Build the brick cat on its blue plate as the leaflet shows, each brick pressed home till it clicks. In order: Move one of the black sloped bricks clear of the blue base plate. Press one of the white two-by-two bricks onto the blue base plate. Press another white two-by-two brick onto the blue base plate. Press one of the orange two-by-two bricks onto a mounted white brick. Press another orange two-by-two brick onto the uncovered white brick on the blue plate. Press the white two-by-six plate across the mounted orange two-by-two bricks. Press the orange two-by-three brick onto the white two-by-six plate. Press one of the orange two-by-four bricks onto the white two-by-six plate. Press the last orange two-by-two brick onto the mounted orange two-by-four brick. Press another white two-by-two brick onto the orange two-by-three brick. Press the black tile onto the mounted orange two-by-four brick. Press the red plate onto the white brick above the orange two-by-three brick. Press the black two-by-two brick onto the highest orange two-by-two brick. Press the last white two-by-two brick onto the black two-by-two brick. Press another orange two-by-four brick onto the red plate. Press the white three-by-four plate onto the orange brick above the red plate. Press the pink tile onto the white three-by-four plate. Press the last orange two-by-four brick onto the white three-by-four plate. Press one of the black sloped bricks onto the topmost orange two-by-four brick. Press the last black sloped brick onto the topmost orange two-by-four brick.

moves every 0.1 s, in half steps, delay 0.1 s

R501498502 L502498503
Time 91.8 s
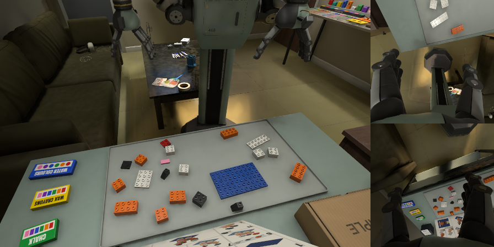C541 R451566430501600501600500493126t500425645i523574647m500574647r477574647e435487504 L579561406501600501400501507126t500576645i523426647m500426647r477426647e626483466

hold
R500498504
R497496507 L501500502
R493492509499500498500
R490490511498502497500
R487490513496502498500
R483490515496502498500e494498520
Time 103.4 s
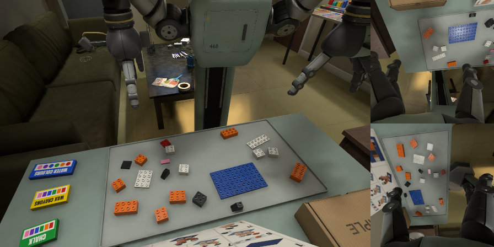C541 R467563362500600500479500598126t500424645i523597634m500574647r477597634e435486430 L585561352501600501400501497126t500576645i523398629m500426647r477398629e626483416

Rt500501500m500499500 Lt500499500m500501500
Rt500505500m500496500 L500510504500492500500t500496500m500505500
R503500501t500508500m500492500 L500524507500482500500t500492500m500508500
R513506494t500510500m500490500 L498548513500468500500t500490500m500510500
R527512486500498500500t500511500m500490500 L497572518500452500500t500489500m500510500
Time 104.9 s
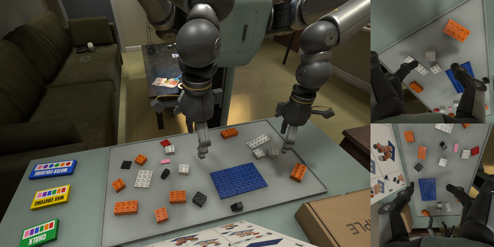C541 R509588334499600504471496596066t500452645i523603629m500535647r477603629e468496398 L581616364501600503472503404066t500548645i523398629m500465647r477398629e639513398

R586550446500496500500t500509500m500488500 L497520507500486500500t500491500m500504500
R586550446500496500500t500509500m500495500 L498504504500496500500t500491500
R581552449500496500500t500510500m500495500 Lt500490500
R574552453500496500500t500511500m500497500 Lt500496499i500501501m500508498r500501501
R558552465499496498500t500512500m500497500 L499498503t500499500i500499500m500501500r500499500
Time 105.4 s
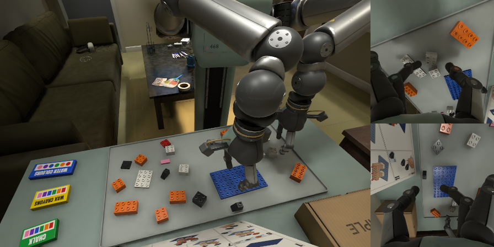C541 R532603319498600506467494594041t500464645i523603629m500523647r477603629e499514387 L581620364500600503482503402049t500536645i523398629m500470647r477398629e639517397

R535552481m500499500e552572494 Lt500498500
R511552491t500506498i500499501m500490497r500499501e533574492 Lt500497500m500501500
R499552498t500502499i500500499m500499500r500500499 Lt500489498i500503503m500514496r500503503
R497542502t500504500 Lt500498500i500500499m500498500r500500499
R497526502t500507498i500499500m500494498r500499500 Lt500499500m500495501
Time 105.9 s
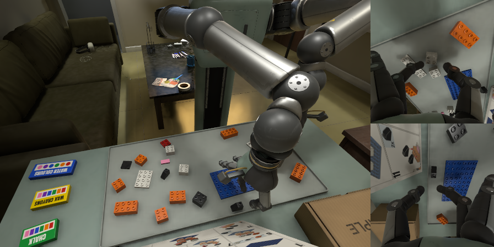C541 R539618314498600505465494594025t500474644i523601630m500517645r477601630e514534385 L581620364500600503482503402035t500531644i523399631m500478645r477399631e639517397

R498512504t500500501i500502498m500502501r500502498 Li500498498r500498498
Rt500501501 Li500496496r500496496
Rt500500501 Li500496496r500496496
hold
hold
Rm500501500
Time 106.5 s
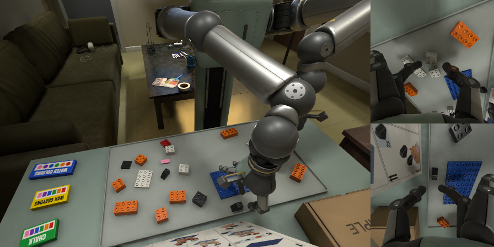C541 R539621314498600505465495594025t500477645i523599632m500520647r477599632e514536384 L581620364500600503482503402043t500531645i523401632m500470647r477401632e639517397

R496498505i500504496r500504496
R492498507 L498498504
hold
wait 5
R494504506
R492512507
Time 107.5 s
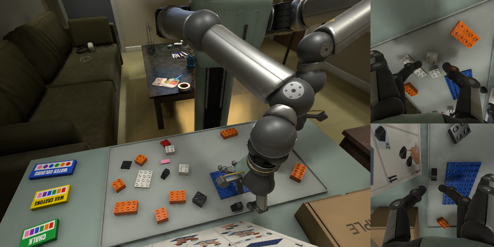C541 R539621314498600505465495594025t500478645i523599633m500521647r477599633e513535384 L581620365500600503482503402043t500531645i523401632m500470647r477401632e639517397

R489524509500502500500
R487536510500504500500
R490542511
R492540507t500502500m500498500
R496530505t500505500m500495500
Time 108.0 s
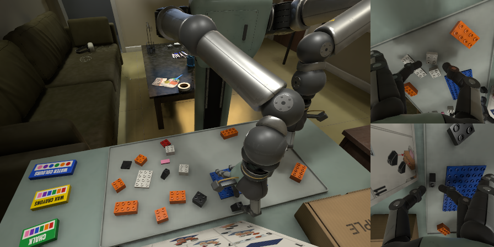C541 R537628315498600505467495594025t500478645i523599633m500521647r477599633e509538383 L581620365500600503482503402043t500531645i523401632m500470647r477401632e639517397

R498518504t500505500m500495500
R498506504t500505500m500495500
Rt500505500m500494500
Rt500505500m500495500
Rt500501500m500497500
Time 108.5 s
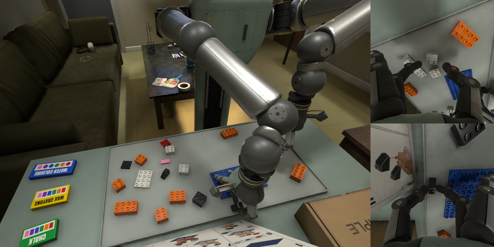C541 R537633315498600505467495594015t500483645i523599633m500515647r477599633e509541382 L581620365500600503482503402043t500531645i523401632m500470647r477401632e639517397

Rt500510496i500502498m500485494r500502498
Rt500520490i500499500m500471484r500499500
Rt500527485i500497503m500463475r500497503
Rt500527485i500495504m500465477r500495504
Rt500528485i500496503m500464477r500496503
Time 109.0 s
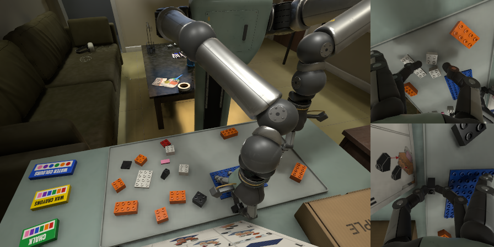C541 R537633315498600505467495594010t500484645i523596635m500511646r477596635e509541382 L581620365500600503482503402043t500531645i523401632m500470647r477401632e639517397

Rt500527486i500495503r500495503
R496496509
R496488512i500497502r500497502
R490478518i500494503r500494503
R477472535 Li500496496
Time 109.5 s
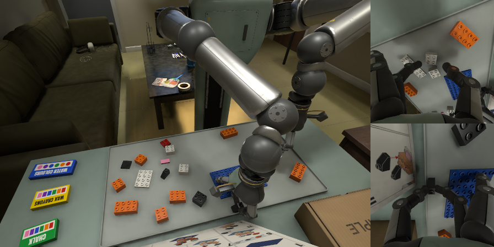C541 R537633315498600505467495594009t500484645i523589639m500511646r477589639e508540382 L581620365500600503482503402043t500531645i523401632m500470647r477401632e639517397

R462470553
R450478572i500495502r500495502e382460494 L497498502
R443488588i500495503r500495503
R439496597 Li500496496
R438500598501500502500
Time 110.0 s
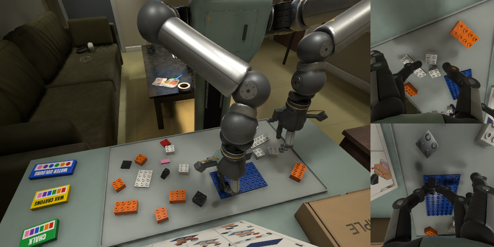C541 R526627331499600504468495594009t500485645i523581643m500511646r477581643e481528381 L581620365500600503482503402043t500531645i523401633m500470647r477401632e639517397

R444508592
R449514582
R465516558 Li500496496
R480514533
R491512517
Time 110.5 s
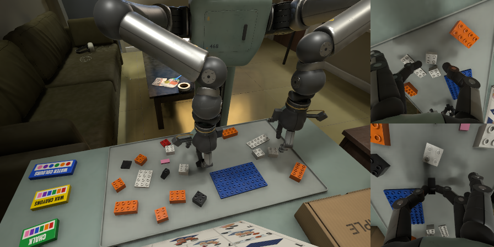C541 R512629353498600504468495595009t500485645i523579645m500511646r477579645e457527386 L580620365500600503482503402043t500531645i523402633m500470647r477401632e639517397

R497508507
R499508503 Li500496496
R501510502
R501508502
R499506503
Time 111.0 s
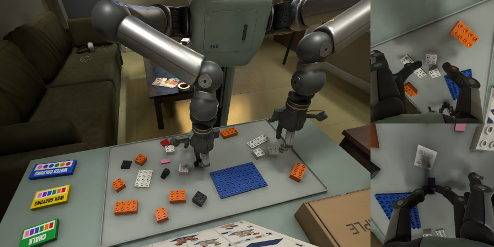C541 R511633355498600505468494594009t500485645i523579645m500511646r477579645e455528386 L581620365500600503482503402043t500531645i523402633m500470647r477401632e639517397

Li500496496
hold
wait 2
Li500496496
R502500499
hold
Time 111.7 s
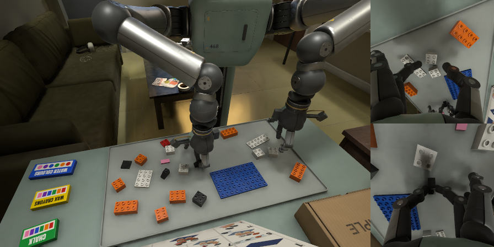C541 R511634355498600505468494595009t500485645i523579645m500511646r477579645e455529386 L581620365500600503482503402043t500531645i523403634m500470647r477401632e639517397

hold
hold
Rt500516493m500478489 Li500496497
Rt500501499m500498499
R502500499t500499500m500500501
Rm500499500 Li500496496
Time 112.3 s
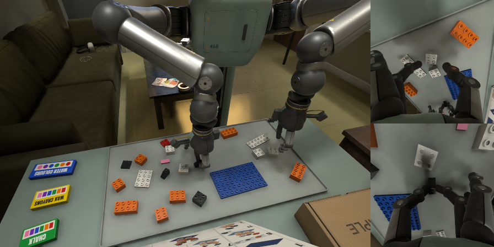C541 R511634355498600505468494594011t500485644i523579645m500514647r477579645e456529386 L581620365500600503482503402043t500531645i523401632m500470647r477401632e639517397

Rt500499500m500499499
Rt500498500m500499499 Li500496497
Rt500495500m500502499
Rt500492500i500512493m500506499r500511493
Ri500514492m500507499r500514492 Li500499499
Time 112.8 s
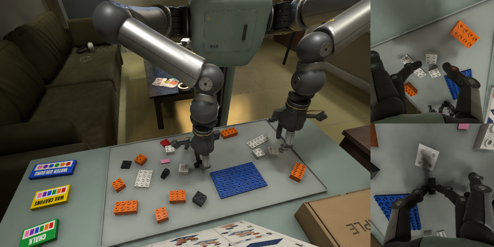C541 R511634355498600505468494594016t500481645i523579645m500515646r477579645e456529386 L581620365500600503482503402043t500531645i523398630m500470647r477401632e639517397

Rt500497500i500514492m500505500r500514492
Ri500512492m500502501r500513491
Ri500508494r500509493
Ri500507494r500505496
Ri500506494r500504497
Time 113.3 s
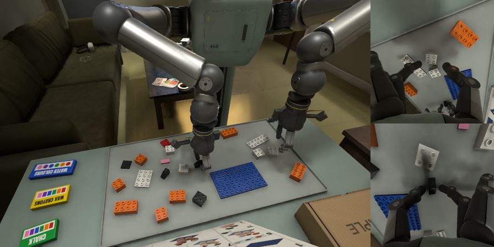C541 R512634355498600505468494594027t500477645i523596635m500521647r477597634e456529386 L581620365500600503482503402043t500531645i523398629m500470647r477401632e639517397

R501496502i500504496r500504496
Ri500504496
R500494500i500502498r500504496
R496486500500502500500r500502498
R487478498499510498500t500497500m500504500
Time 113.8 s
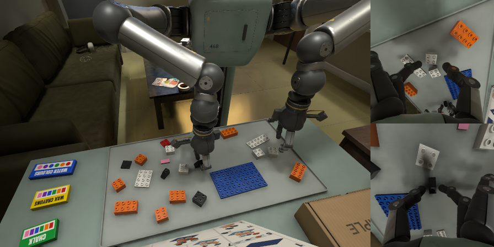C541 R512633354498600505468494595026t500477645i523598633m500521647r477599633e456529386 L581620365500600503482503402043t500531645i523398629m500470647r477401632e639517397

R473470493497524499500t500493500i500502498m500507500
R457468486497534499500t500492500m500508500e468486517
R446472481497544499500r500505495e465490519
R448480483497544499500e470496516
R462486488497532499500e478502511
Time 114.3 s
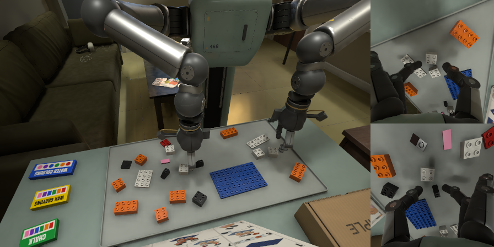C541 R501626351500600503497497600041t500470645i523596635m500529647r477598634e448526390 L580620365500600503482503402043t500531645i523398629m500470647r477401632e639517397

R477492493498518501500
R492496498500508500500
R500498500
hold
hold
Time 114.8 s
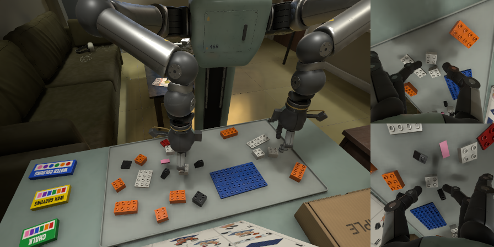C541 R497625349501600503509497600043t500469645i523596635m500529647r477598633e444526392 L580620365500600503482503402043t500531645i523398629m500470647r477401632e639517397

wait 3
R501506502
R501516502
R501526502
R501534502t500501500i500507494m500498500
R501528502t500505500m500495500
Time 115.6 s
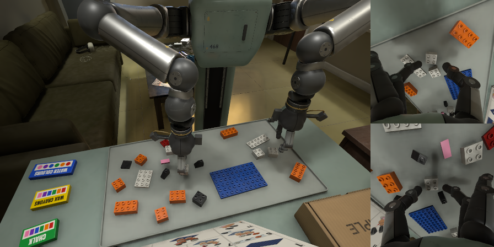C541 R497629349500600503509497600043t500469645i523596635m500529647r477598633e445528391 L580620365500600503482503402043t500531645i523398629m500470647r477401632e639517397

R501520502498500501500
Rm500495500
Rt500505500m500495500
Rt500504500i500501499m500495500
Rt500504500m500495500
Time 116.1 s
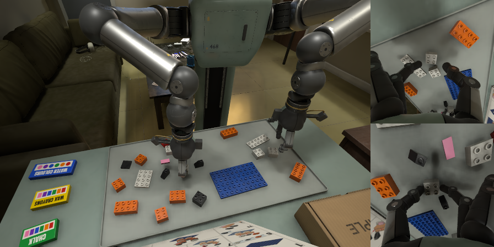C541 R497633349500600502509498600031t500474645i523602630m500523647r477598633e445530390 L580620365500600503482503402043t500531645i523398629m500470647r477401632e639517397

Rt500501500m500498499
Rt500504499i500500499m500492497r500503497
Rt500508497i500497502m500486495r500501500
Rt500511496i500494505m500483494r500497503
Ri500494505m500485495r500495504
Ri500495503m500484495r500494505
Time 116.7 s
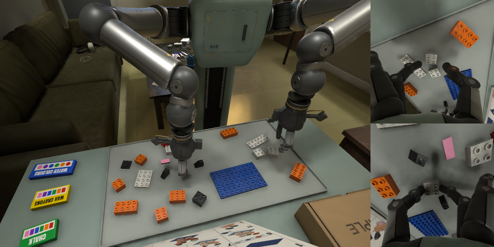C541 R497633349500600502509498600027t500476644i523596635m500520646r477597634e445530390 L580620365500600503482503402043t500531645i523398629m500470647r477401632e639517397

Rt500510497i500496503r500494505
R501488502
R505474501500498500500i500495503
R523460496500494500500i500498501
R545456489500488500500
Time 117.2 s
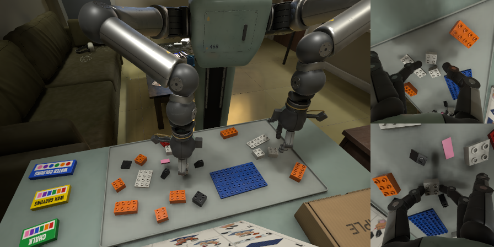C541 R497632349500600502509498600026t500477644i523591639m500521646r477589640e445529390 L580620365500600503482503402043t500531645i523398629m500470647r477401632e639517397

R569468482500480500500i500498501r500501499
R591482476500474500500i500496502
R602494471501472502500e607492468
R604504470500472500500i500496502
R591510476500474500500i500496502
